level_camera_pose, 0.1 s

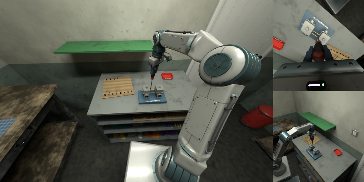R 125 378 555, -3 100 4, -74 0 -68, 31. Camera 673, 0 72 69, 100 0 0
R531595389497600504426500432031

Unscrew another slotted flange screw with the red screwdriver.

R531594388499600505403500475023
